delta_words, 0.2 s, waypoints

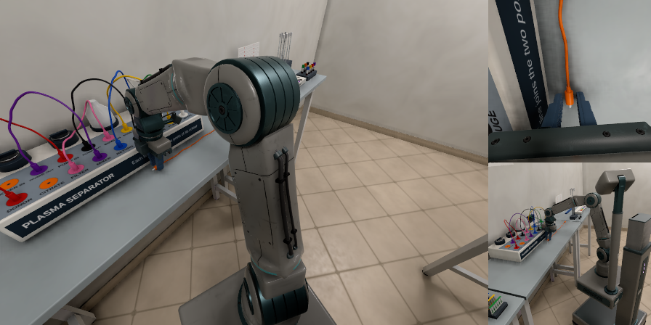R -289 431 449, -18 98 2, 81 16 -56, 21. Base. Camera 452, 0 69 73, 100 0 0

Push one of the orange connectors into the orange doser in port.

R right 11 down 2 near 7 tipnear 6 tipleft 2 B500500500
